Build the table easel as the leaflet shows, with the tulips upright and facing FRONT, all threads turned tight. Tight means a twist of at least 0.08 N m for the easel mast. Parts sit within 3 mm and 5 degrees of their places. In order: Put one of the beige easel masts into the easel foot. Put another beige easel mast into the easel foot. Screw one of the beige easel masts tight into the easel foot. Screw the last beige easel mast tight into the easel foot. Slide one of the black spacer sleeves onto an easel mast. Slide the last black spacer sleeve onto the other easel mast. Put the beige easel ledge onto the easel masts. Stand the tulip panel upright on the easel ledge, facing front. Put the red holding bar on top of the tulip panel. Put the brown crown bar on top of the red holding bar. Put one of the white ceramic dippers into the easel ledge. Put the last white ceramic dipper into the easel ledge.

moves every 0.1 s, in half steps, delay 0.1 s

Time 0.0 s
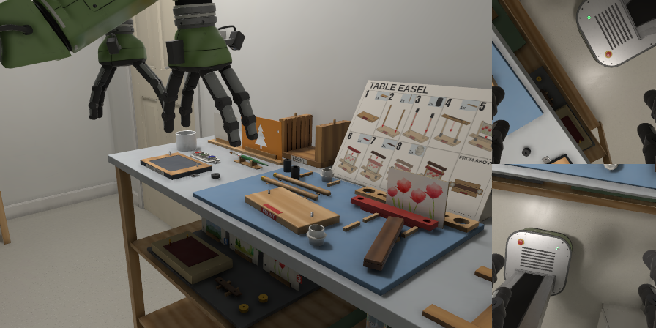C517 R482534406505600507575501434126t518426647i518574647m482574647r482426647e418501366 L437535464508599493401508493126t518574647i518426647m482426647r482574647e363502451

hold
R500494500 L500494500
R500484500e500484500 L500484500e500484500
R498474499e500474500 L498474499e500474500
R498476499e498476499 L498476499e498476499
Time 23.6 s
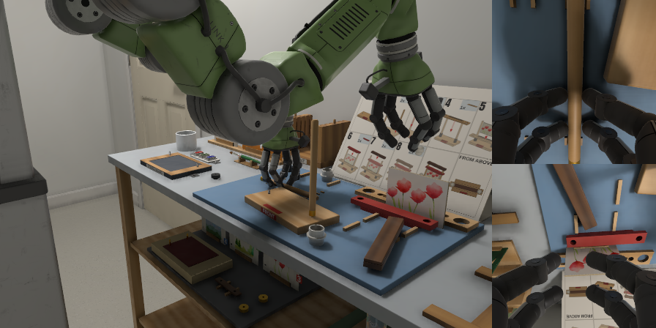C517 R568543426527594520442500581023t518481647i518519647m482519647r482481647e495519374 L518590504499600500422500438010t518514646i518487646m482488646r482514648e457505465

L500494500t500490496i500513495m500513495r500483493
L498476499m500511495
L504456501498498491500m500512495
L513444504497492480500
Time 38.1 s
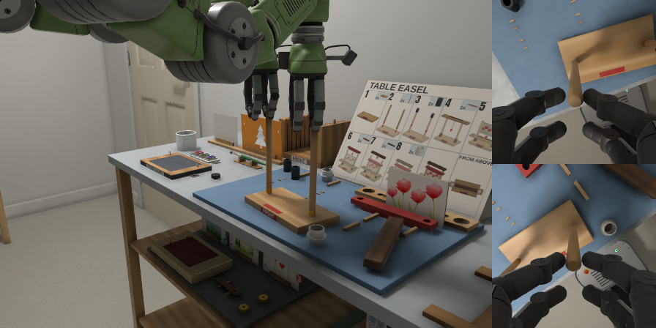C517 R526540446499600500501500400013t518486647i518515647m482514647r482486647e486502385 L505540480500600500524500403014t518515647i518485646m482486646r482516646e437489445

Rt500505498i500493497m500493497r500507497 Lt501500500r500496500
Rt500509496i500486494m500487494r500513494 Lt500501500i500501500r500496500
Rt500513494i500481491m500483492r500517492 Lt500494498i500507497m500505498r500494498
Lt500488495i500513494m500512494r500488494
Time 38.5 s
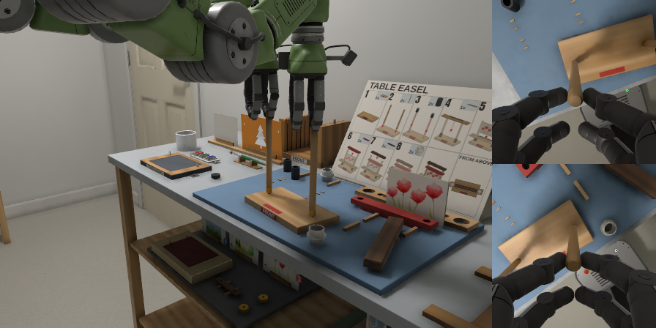C517 R526541446499600500501500400009t518488646i518512646m482506643r482494643e486502385 L505540480499600500524500403010t518514647i518487646m482491645r482510645e437489445

Rt500514494i500481492m500488495r500512495 Lt500484493i500519491m500517491r500484491
R498498499500508500500 L498498499500506500500t500486494i500518492m500512494r500488494
R500498506500546500500i500482492 L498498506500546500500t500486494m500511495r500489495
R503500511500588500500t500513495m500489495r500511495 L498498512501588498500i500519491
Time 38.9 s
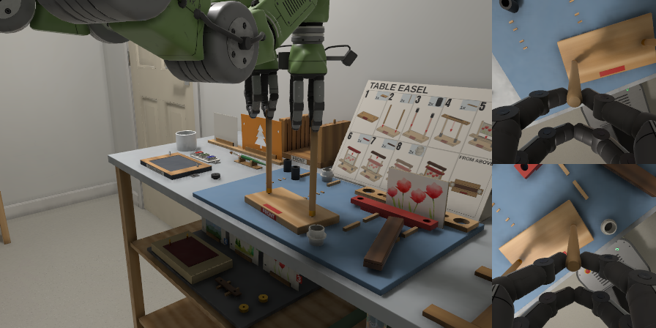C517 R526540447499600500487500401008t518488646i518512646m482506644r482494644e486501385 L505540480499600500510500401008t519512646i518488646m482495643r482506643e437490446

R504500514500608500500 L502500515501608498500m500511495
R507500512501612498500t500511495i500484493m500491496r500509496 L504500516500612500500i500519492e513520512
R512500510501614498500e505474506 L509500513500614500500e517522513
R513500506500614500500t500510495i500486494m500492496r500508496 L512500510500614500500e516518511
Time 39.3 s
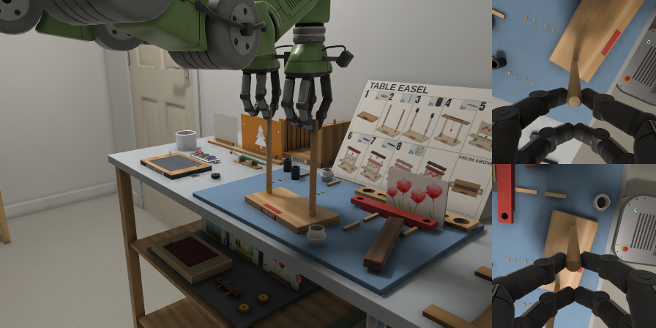C517 R528541450500600500418500442008t518488646i518512646m482506644r482494644e487497386 L506541484500600500434500425008t519512646i518488646m482495643r482506643e440494448

R514500502502612501500t500510496m500493497r500507497 L512500508500614500500e516514509
R515500500502612501500 L513500504502612501500e518516510
R516500496500612500500t500511495m500492496r500508496 L515500500502612501500t500488495i500518492m500510496r500490496
R515500492500612500500 L514500496500614500500
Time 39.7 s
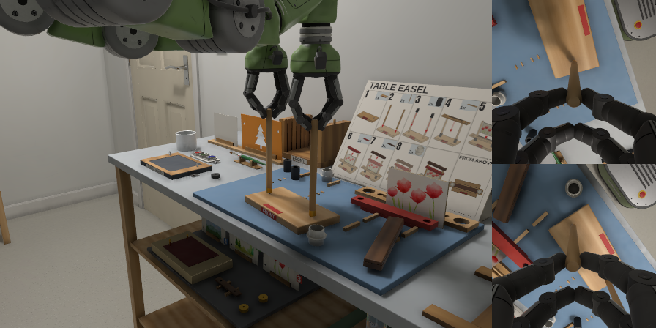C517 R532541450500600500405500532009t518488646i518512646m482506644r482494644e489492387 L510541485500600500400500509008t519512646i518487646m482495643r482506644e443497450

R514500489500614500500 L512500493500614500500
R510500486500614500500 L512500489501612498500i501517492m500509495r500491495
R509500484500612500500i500484493m500491495r500509495 L510500486501612498500t500489496i501517493m500509496r500491496
R505500483500612500500t500512495 L508500486500614500500i501516493m500508496r500492496
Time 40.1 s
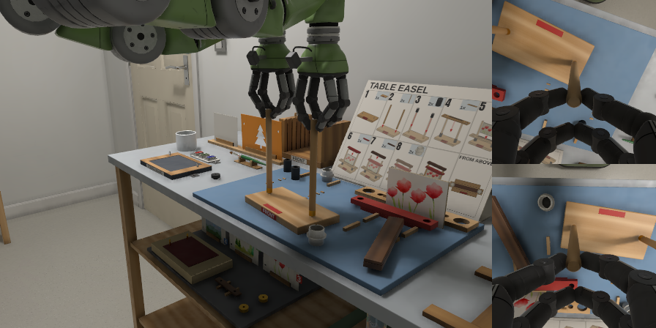C517 R534541448500600500461500592008t518488646i518512646m482506644r482494644e489488385 L513540483501600500441501580008t519512646i518488646m482495644r482506644e446499450

R501500482501612498500m500490495 L505500483502614501500i501516493
R499500483501612498500i500483493r500510496 L501502482502614501500t500490496i501515494m500507497r500493497
R495500482500614500500e495496488 L497502482500612500500i501514494e498502493
R491500483500614500500e495498488 L495502482500612500500t500491496i501514494m500506497r500494497e496500493
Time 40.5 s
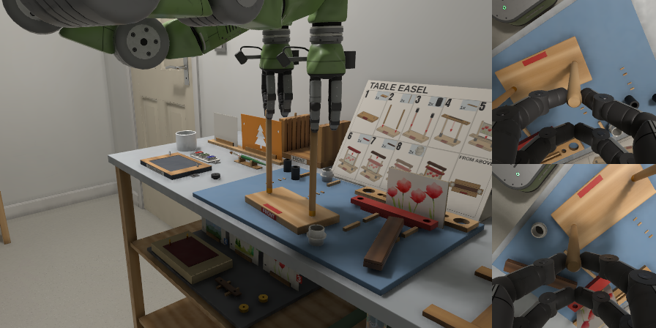C517 R534541444501600500533500594008t518488646i518512646m482506643r482494644e488485383 L514541480500600500510500599008t519512647i518487646m482495644r482506644e447501449

R488500486500612500500e493496489 L491502483501612498500i501513494e494502492
R484500489500612500500e492502491 L486500485500612500500i501513495m500505498r500495498
R484500491500614500500 L483500489500614500500i501513495
R483500495500614500500 L482500490500614500500i501514494m500506497r500494497
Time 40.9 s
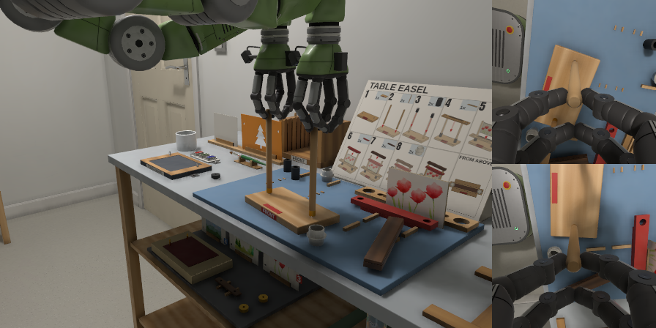C517 R532541442500600500593500538008t518488646i518512646m482506643r482494644e486484380 L512541477500600499581500558008t519512647i518488646m482495644r482507644e445503447

R480500498500612500500 L481500494500612500500
R481500501500604500500 L480500498500604500500
R487498500500566500500 L485500500500566500500
R494500500500524500500t501511495i499484493m500491496r500509495 L494500500500524500500t500489496i501514495m500507497r500493497
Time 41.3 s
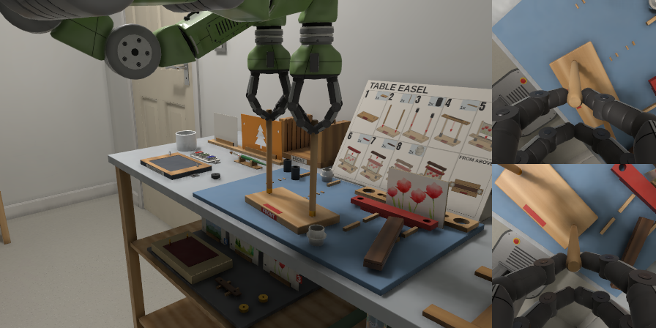C517 R529541442500600500595500470008t518488646i518512646m482506643r482494644e484480379 L509541476500600500600500492008t519513647i518488646m482495644r482507644e443506447

R498500499 Lt500488495i501514494r500492496
Li501514494m500508496
Rt500508497i499488495m500493497r500507497 Lt500491497i501511496m500506498r500494498
Rt500503499i500496499m500498499r500502499 Lt500497499i500504499m500502499r500498499
Rt500499500i500501500m500501500r500499500 Lt500501500i500499500m500499500r500501500
